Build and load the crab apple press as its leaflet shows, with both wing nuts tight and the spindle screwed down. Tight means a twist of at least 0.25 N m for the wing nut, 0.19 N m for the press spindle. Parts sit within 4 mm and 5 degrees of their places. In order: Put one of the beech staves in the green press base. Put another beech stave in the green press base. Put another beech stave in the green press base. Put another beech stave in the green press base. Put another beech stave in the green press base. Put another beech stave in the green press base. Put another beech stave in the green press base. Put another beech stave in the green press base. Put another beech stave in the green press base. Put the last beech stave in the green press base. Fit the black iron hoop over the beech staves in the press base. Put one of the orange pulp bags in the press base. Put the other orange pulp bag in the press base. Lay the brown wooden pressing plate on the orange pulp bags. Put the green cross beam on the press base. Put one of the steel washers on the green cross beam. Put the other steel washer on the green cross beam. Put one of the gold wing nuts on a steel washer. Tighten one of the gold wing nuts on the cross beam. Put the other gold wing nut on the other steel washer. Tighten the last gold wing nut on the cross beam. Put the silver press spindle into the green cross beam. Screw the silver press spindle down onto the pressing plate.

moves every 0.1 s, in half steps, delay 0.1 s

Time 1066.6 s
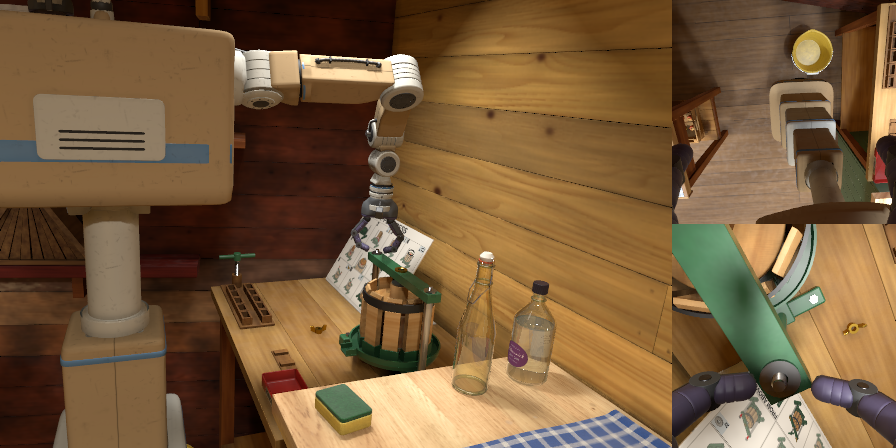C515 R534606578500600500401500515034t500474630i500525631e534500535 L337499573500600500594500533126t500575646i500426647e334441510

R498456497
R498466497
R501482497
R499494498
hold
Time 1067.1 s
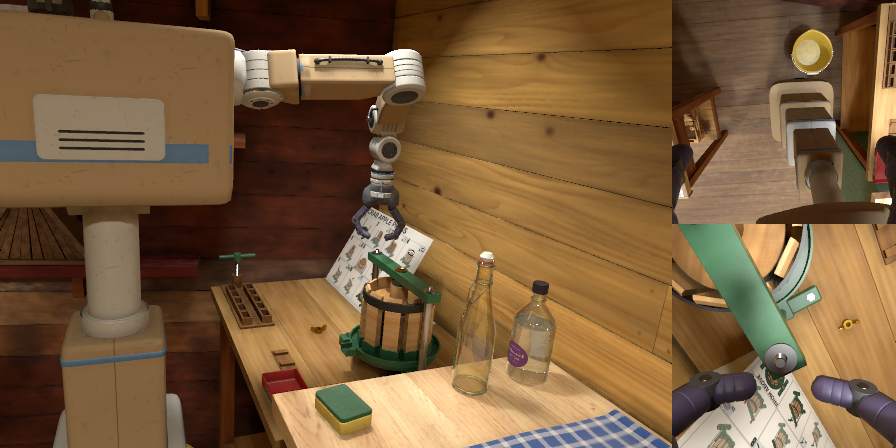C515 R534599578500600500401500515034t500474630i500525631e534498532 L337499573500600500594500533126t500575646i500426647e334441510

hold
Rt500498502i500502502
Rt500488510i500512510
Rt500475515i500530516
Rt500461513i500536513
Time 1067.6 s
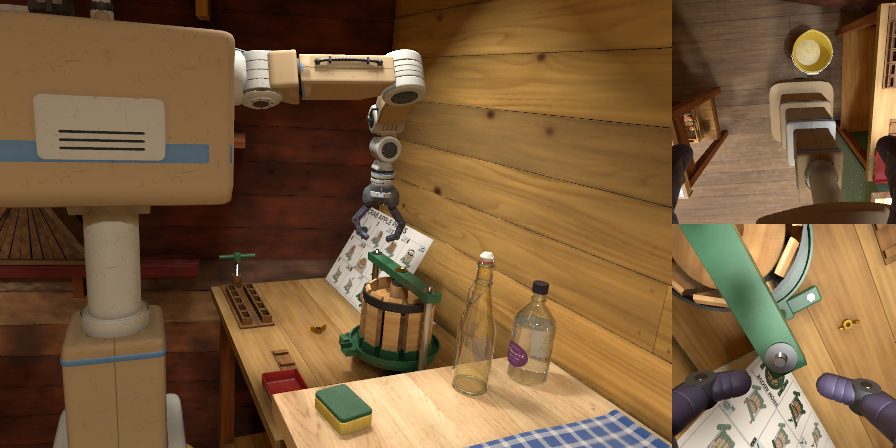C515 R534599578500600500401499515061t500461641i500539642e534498532 L337499573500600500594500533126t500575646i500426647e333441510

Rt500465506i500531506
Rt500478500i500521500
hold
hold
hold
R503478493t500512500i500488500
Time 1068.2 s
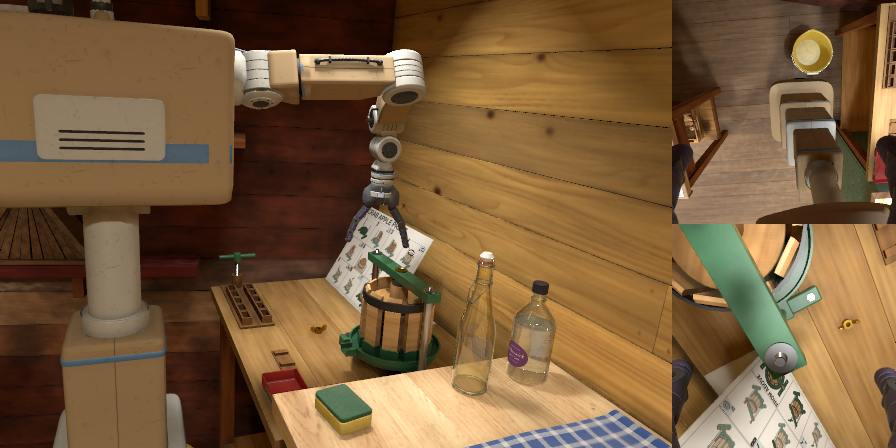C515 R534599578500600500401499515126t500426646i500574647e534498532 L337499573500600500594500533126t500575646i500426647e333441510

R513460486500496500500
R536458468496482501500t500511499i500490499e503490473
R563466447493470500500t500507499i500491499
R583476433493464500500t500505500i500489500
R592484426492460498500t500505500i500489500
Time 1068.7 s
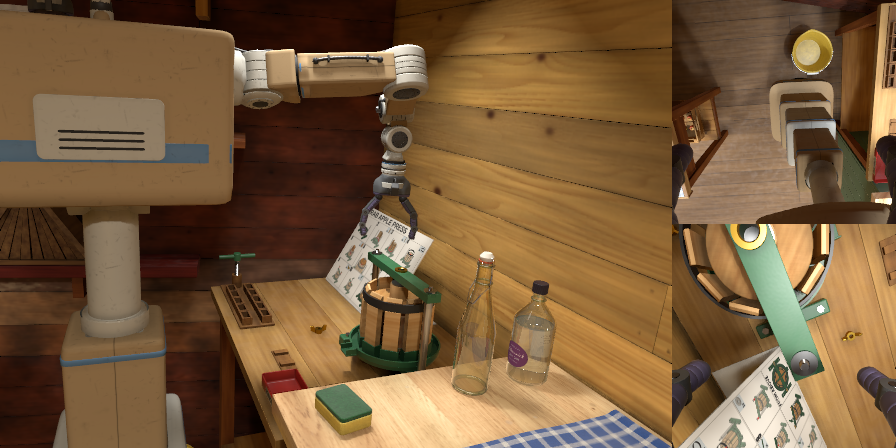C515 R544591570499600497400499499100t500442646i500558647e535494525 L337499573500600500594500533126t500575646i500426647e333441510

R594488425491458497500t500506500i500488500
R592488426491458497500t500507500i500489500
R594486425491456497500t500508500i500488500
R596486424491456494500t500508500i500488500
R594488425493458493500t500508500i500488500
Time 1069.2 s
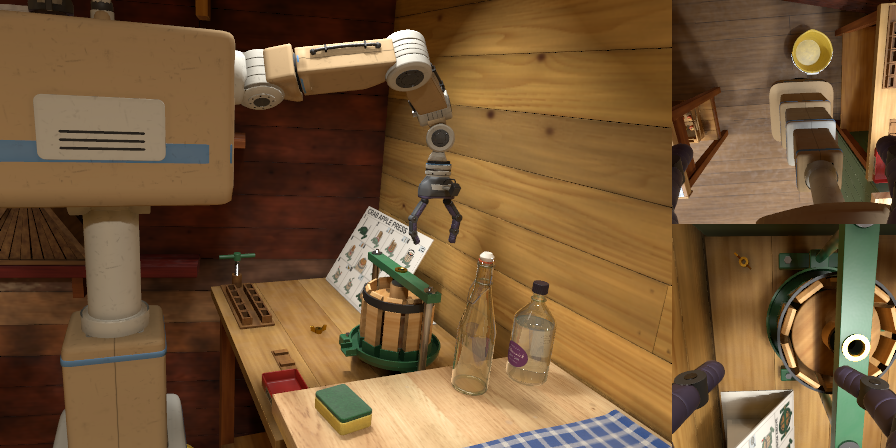C515 R570588550503599489408499461072t500452646i500540647e534489524 L337499573500600500594500533126t500575646i500426647e333441510

R592488426493458493500t500507500i500488500
R587490430493458493500t500507500i500495500
R578494436495464493500t500511500i500494500
R551510455497476495500t500512500
R526524475498488497500t500508500i500499500
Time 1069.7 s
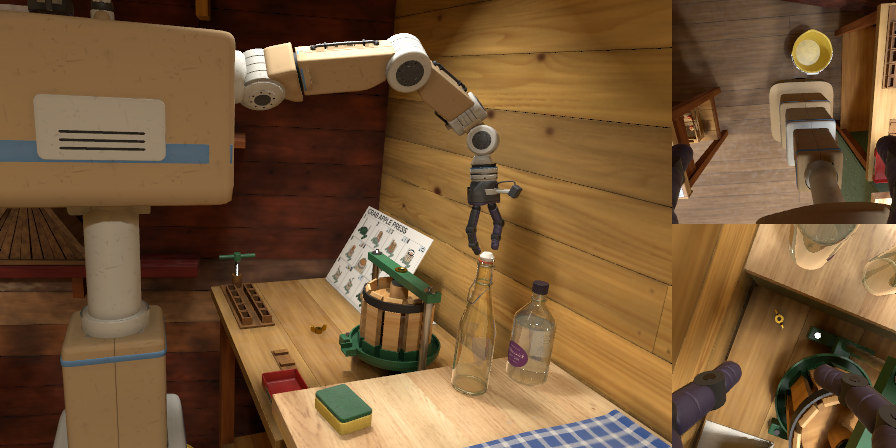C515 R594587532512598486427499431045t500466646i500528647e535493527 L337499573500600500594500533126t500575646i500426647e333441510

R508520490499494496500t500503499i500493498
R501508497t500504500i500499500
Rt500503499i500496499
R496498498500500500500t500506499i500493498
R496496498t500501500i500501500
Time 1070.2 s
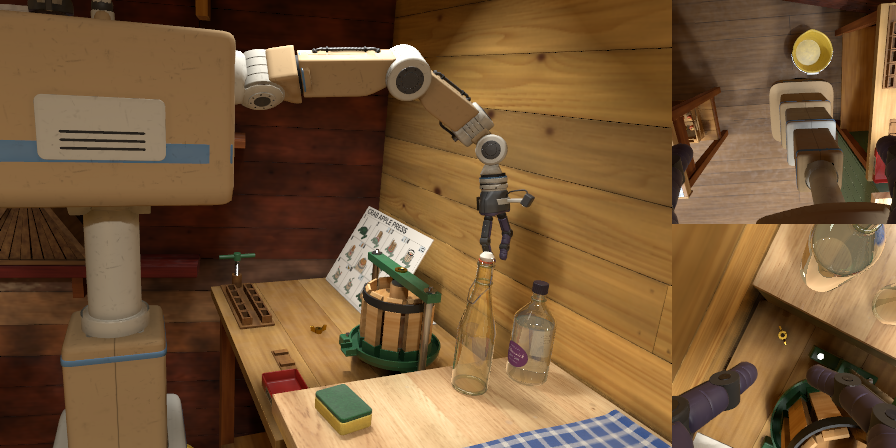C515 R596591530514598486430500428032t500474646i500523646e535496527 L336499573500600500594500533126t500575646i500426647e333441510

Ri500504501
hold
R498502497e501512502 L498502497e504508502
R497508495e499518503 L498510497e504514499
R495516496e499522506 L498520494e504524499
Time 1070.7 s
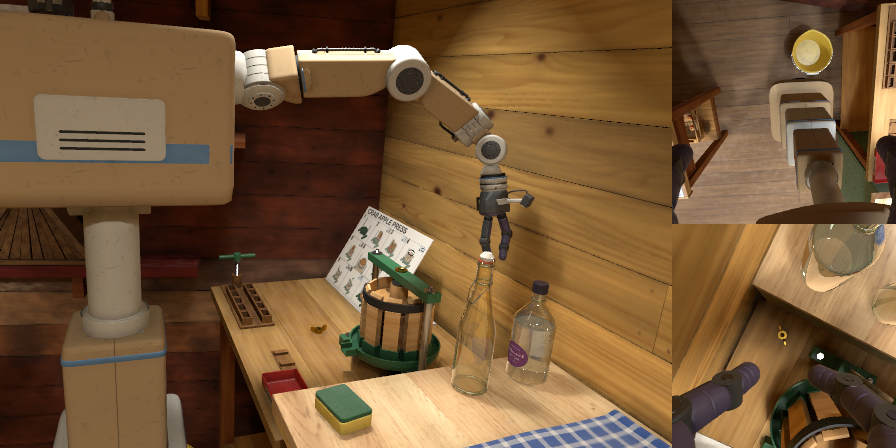C515 R596592530514598486431500428033t500475646i500525646e535497527 L337500573500600500594500534126t500575646i500426647e333442510

R496526498e498528508 L498528494e504532502
R497534499e498538508 L498536497e505540504
R498540497e500544507 L498542497e502544503
R498548497e500550507 L498550497e499546503
R498548497e500550507 L498548497e498544504
